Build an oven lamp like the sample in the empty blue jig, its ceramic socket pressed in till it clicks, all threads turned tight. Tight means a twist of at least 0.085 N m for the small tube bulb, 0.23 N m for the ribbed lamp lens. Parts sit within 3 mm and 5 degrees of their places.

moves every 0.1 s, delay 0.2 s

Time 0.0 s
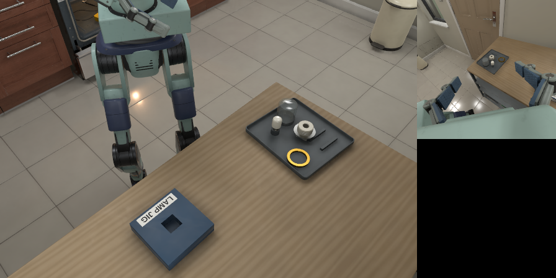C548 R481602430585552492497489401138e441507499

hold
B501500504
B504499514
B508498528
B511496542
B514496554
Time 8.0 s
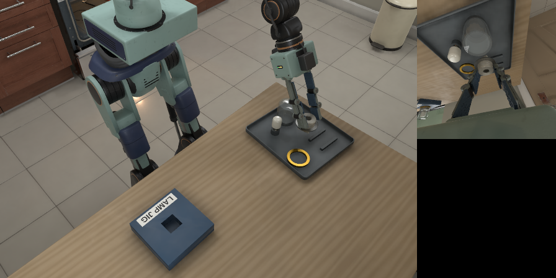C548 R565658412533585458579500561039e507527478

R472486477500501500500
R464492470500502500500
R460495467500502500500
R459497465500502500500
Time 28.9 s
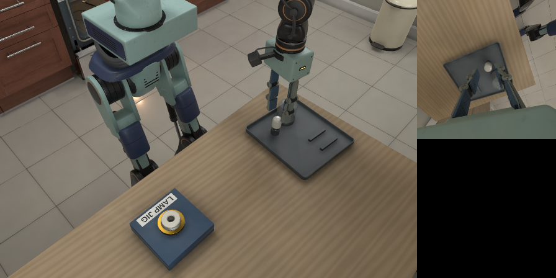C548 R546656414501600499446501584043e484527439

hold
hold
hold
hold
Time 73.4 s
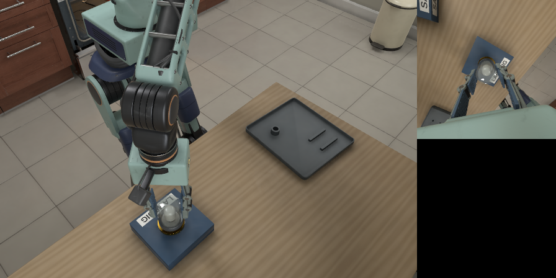C548 R482656342500600501400500503051e493550420

R500500500500500500500
hold
hold
hold
R500500500500500500515
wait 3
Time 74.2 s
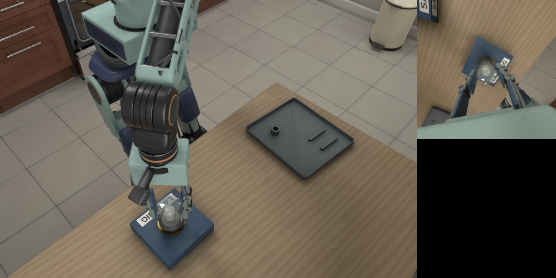C548 R482656341500600500400500504059e493550420

hold
R500500500500486500500
R499499500500464500500
R499498500499451500500
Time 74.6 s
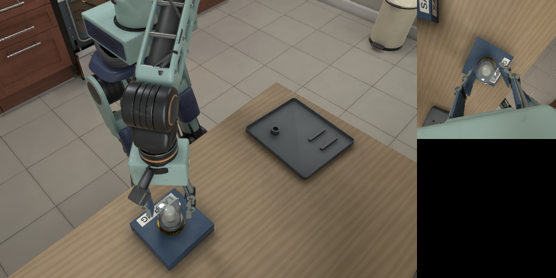C548 R482656341500600501400500502066e493550420

R500498500500448500500
R500500500500448500500
R500500499500447500500
R500500500500447500500
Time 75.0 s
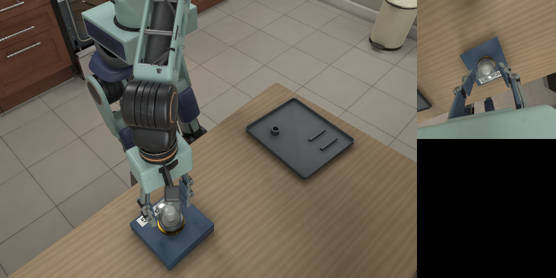C548 R481656341500600500423500436066e489547420

R500499500500448500500
R500500501500447500500
R500501500500448500500
R500500500500448500500
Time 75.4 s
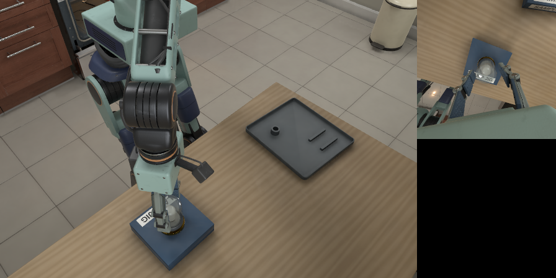C548 R481656341500600500492500400066e482544419

R500500500500448500500
R500500500500448500500
R500500500500448500500
R500500500500447500500
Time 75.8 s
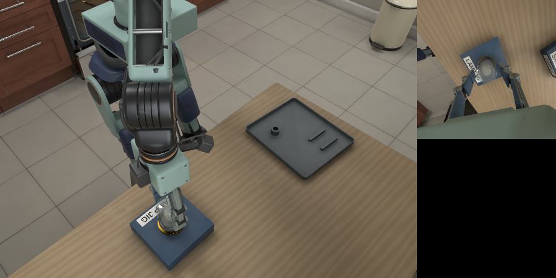C548 R481656341500600500565500424066e476542418

R500500500500448500500
R500500500500448500500
R500500500500448500500
R500500500500448500500
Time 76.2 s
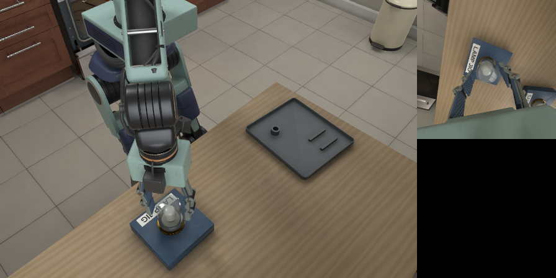C548 R481656341500600500600500503066e468541416

R500500500500448500500
R500500500500448501500
R500500501500447501500
R500500500501448500500
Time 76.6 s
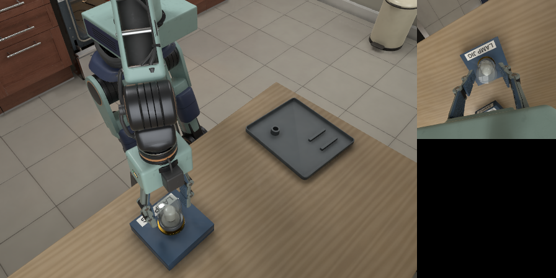C548 R481656341500600500569500573066e462541415

R499500500501448500500
R500501500500447500500
R500500501500447500500
R500500500500448500500
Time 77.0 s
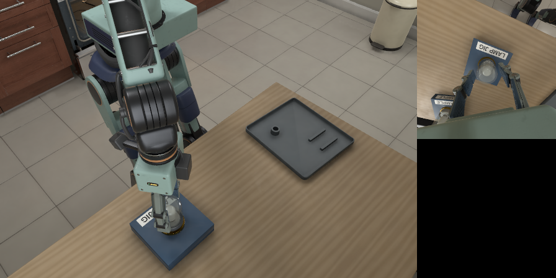C548 R481656341500600500507500600066e457542414

R500500499500448500500
R500501500500447500500
R500500500500447500500
R500500500500447500500
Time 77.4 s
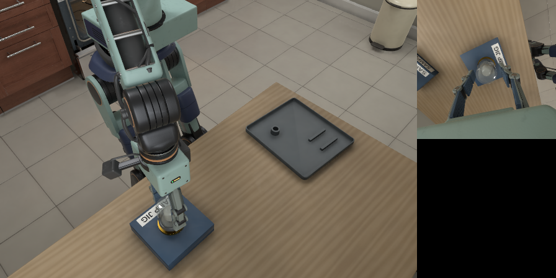C548 R481656341500600500434500575066e451543412

R500500500500448500500
R500501501501456500500
R500500500500467500500
R501500500500480500500
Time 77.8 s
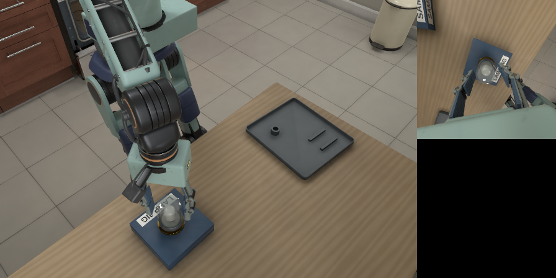C548 R481656342500600500400500500066e444546411

hold
R500500500500498500500
R499500500500500500481
hold
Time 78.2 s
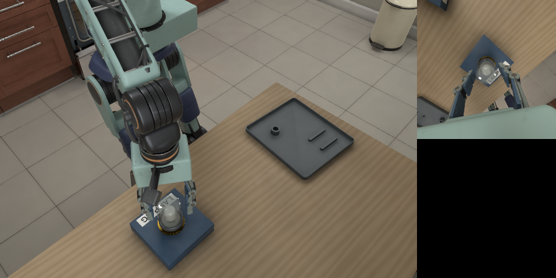C548 R482656341500600500402500482066e443547410

hold
hold
hold
R500500499500508500500
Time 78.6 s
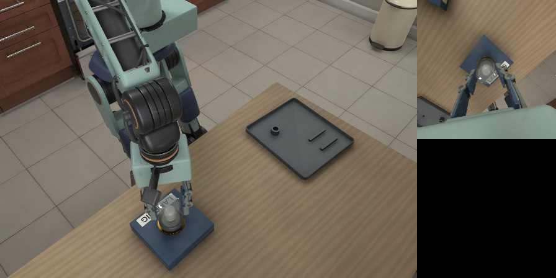C548 R481656342500600500402500482052e443547410

R500500499500520500493
R500500500500534500500
R500500500500546500504
R500500500500552500500
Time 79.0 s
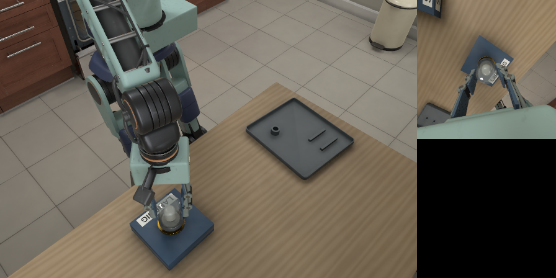C548 R481656342500600500400500503052e444546411

R499500499500554500500e511495503
R499500500499553500500
R499500500499554500500
R499500500500555500500
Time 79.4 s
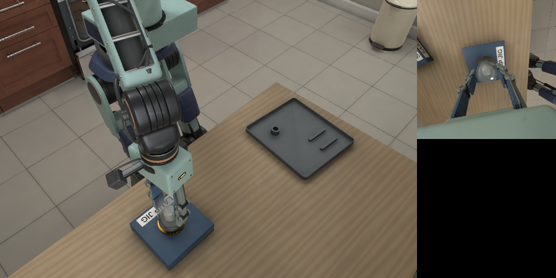C548 R482656342500600501430500571052e449544412

R499500500500554500500
R499500500499554501500
R499500500500555501500
R499500500500554501500
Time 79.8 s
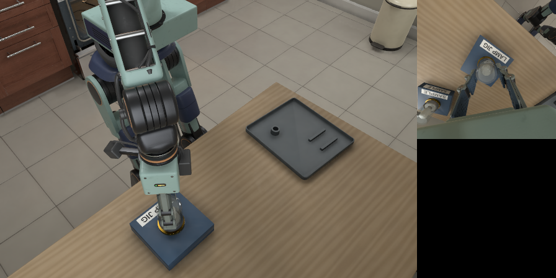C548 R482656341500600500513500599052e457542414

R499500500499554501500
R499500500500554500500
R499500500500554500500
R499500501500554501500
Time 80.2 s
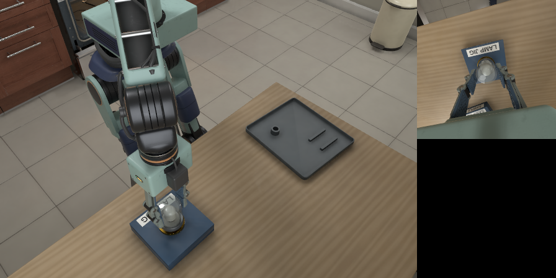C548 R482656341501600500575499566052e462541415

R499500501500554501500
R499500501500554500500
R499500501500554500500
R500500500500554501500
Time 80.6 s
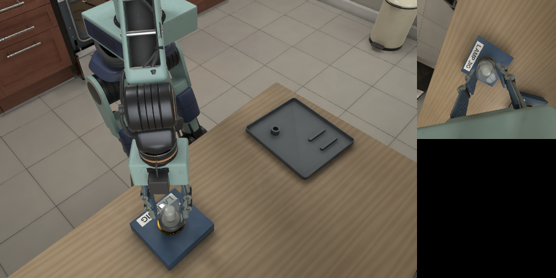C548 R481656341501600500600499491052e469541416

R500500500500554500500
R500500500500554500500
R500500500500554500500
R500499500500553500500
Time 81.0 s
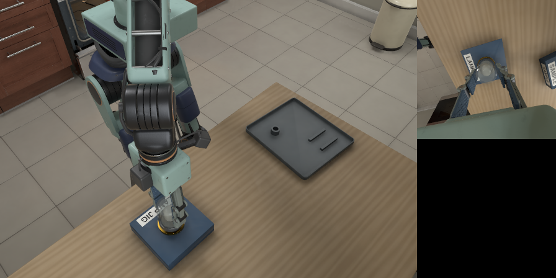C548 R481656341500600500554500416052e477543418

R500499500500554500500
R500499500500554500500
R500499500500554500500
R500499499500554501500
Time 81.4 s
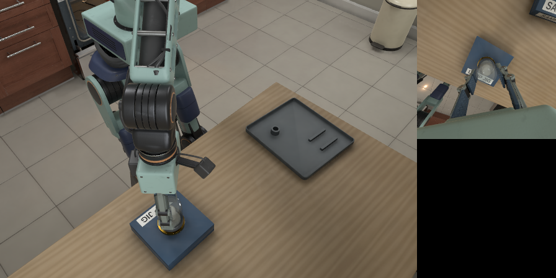C548 R481656342501600500486500401052e482544419

R500499499500554500500
R500499499500554500500
R500499499500554500500
R500499499500547500500
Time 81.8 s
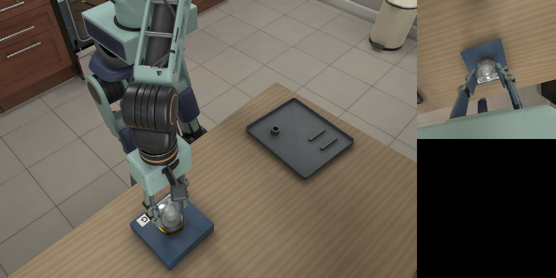C548 R481657342500600500419500441052e489547420

R500499499500535500500
R500499499500521500500
R499499499499508500500
hold
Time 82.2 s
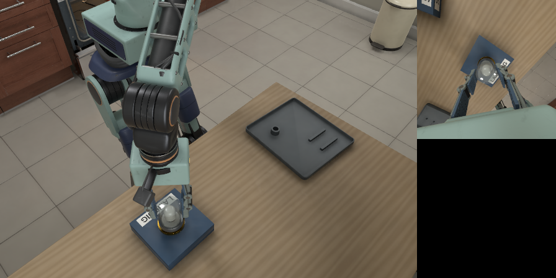C548 R482657342500600501400500502051e494551420

hold
R499499499500500500514
hold
hold
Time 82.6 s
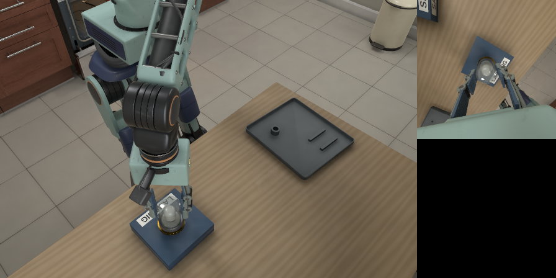C548 R482657342500600500400500503052e494551421

hold
R500501500500495500500
R500500500500475500500
R500500500500456500500
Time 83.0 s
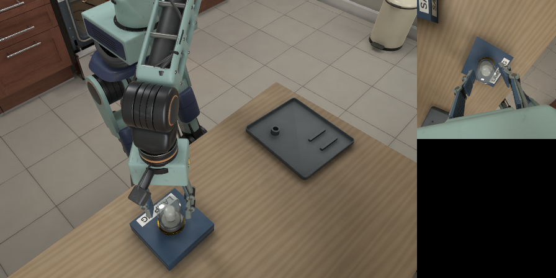C548 R481656341500600500400500503066e494551420

R500500501500448500500
R500500500500447500500
R500500500500447500500
R500500500500446500500
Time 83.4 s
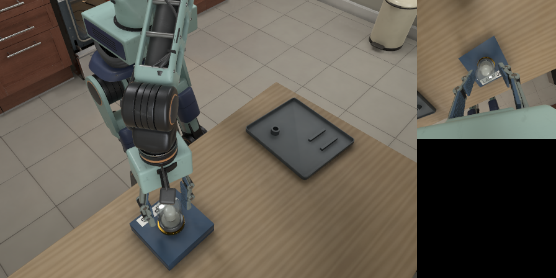C548 R481656341500600500418500443066e490548420

R500500500500446500500
R500500500500447500500
R500500500500447500500
R500500500500446500500
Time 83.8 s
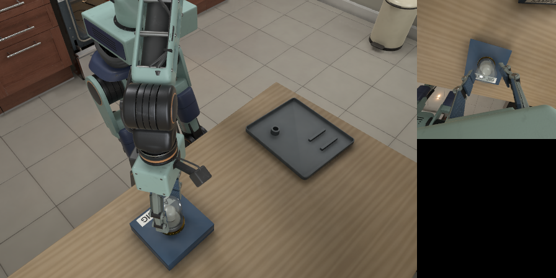C548 R481656341500600500494500400066e482544419

R500500500500447500500
R500500500500447500500
R500500500500447500500
R500500500500447500500
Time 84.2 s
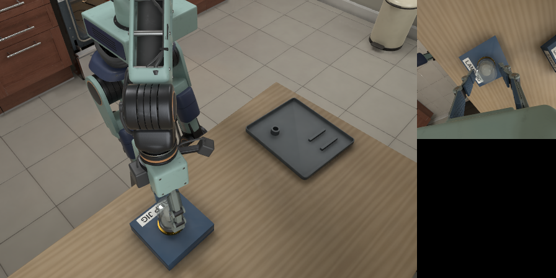C548 R481656341500600500567500426066e476542417

R500500500500447501500
R500500500500447501500
R501500500501447500500
R500500500501447500500
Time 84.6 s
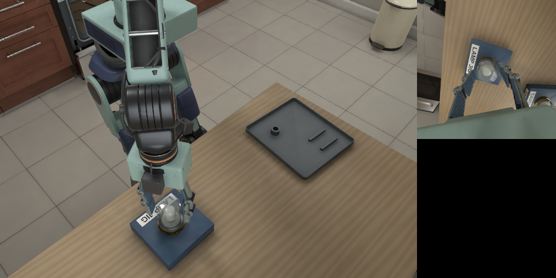C548 R481657341500600500600500497066e470541416

R500500500500447500500
R500500501500447500500
R500500501500447500500
R500500500500447500500
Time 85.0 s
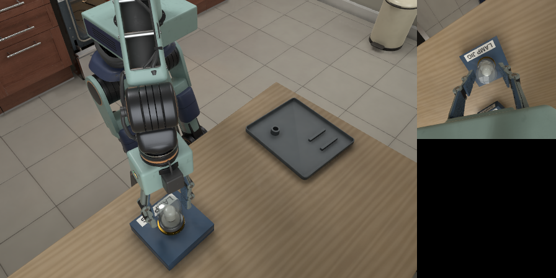C548 R482656341500600500578500562066e465541415

R500500500500447500500e481503496
R500500500501447500500
R500500500501447500500
R500501500500447500500
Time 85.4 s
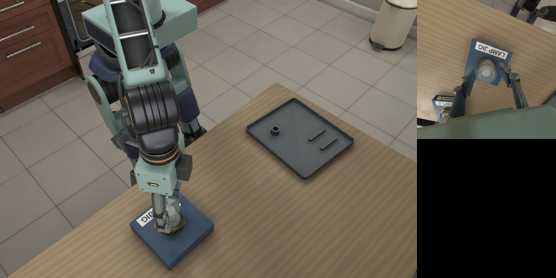C548 R481656342500600500500500600066e456542413

R500501501500447500500
R500500500500447500500
R500500500500446500500
R500500500500449500500
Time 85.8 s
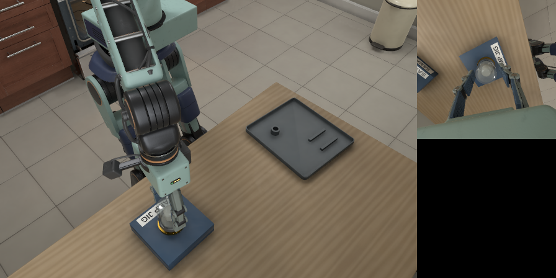C548 R481656342500600500436500577066e451544412

R500500500500460500500
R500500500500473500500
R500500500500486500500
hold
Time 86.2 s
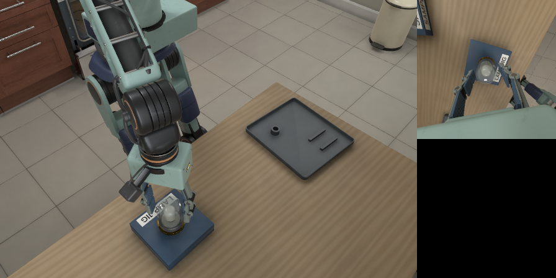C548 R481656341500600500401500517066e445546411

hold
R501500500500501499481
hold
hold
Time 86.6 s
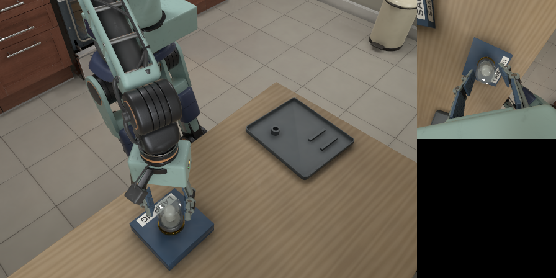C548 R481656341500600500401500513065e444546411

hold
hold
hold
R500500500500503500493
R500500500500513500504
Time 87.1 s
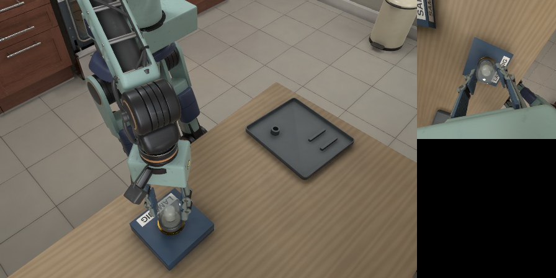C548 R481656341500600500401500513051e444546411

R500500500501526500500
R500500500501540500500
R500500500500550501500
R500500500500554501500
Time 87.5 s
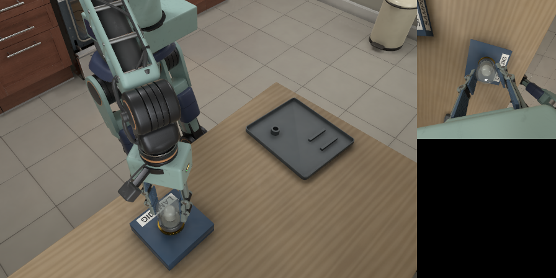C548 R481656341500600500408500540051e447545411

R500500500500555500500
R500500500500555500500
R500500500500554501500
R500500500500554501500
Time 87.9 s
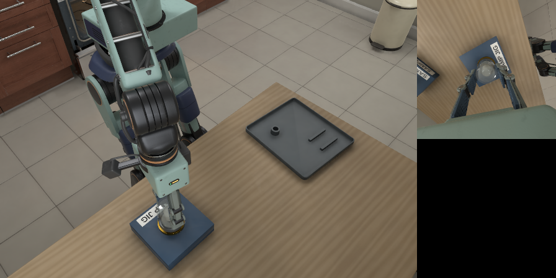C548 R481657341501600500456500590051e452543412

R500500500500554500500
R500500500500555500500
R500500500500555500500
R500500500500554500500
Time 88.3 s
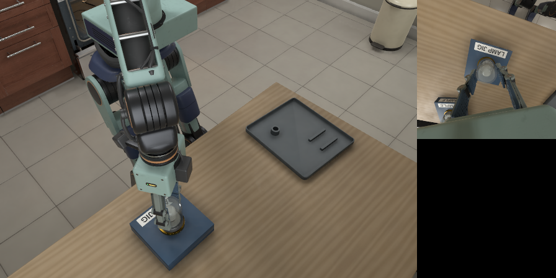C548 R482657341500600500534500594051e459542414

R500500500500554500500
R500500500500554500500
R500500500500554500500
R500500500500554500500
